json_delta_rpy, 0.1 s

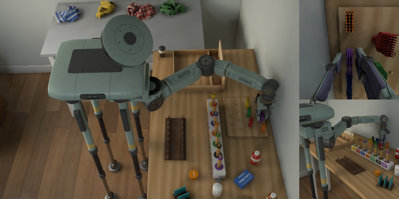R 847 -17 54, 0 0 -100, -100 1 0, 29. Base. Camera 363 -1213 1680, -8 63 -77, 100 3 -7

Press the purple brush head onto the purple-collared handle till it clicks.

{"arm": {"position": {"x": 0.2, "y": -0.1, "z": -0.9}, "grip": 0.06}}
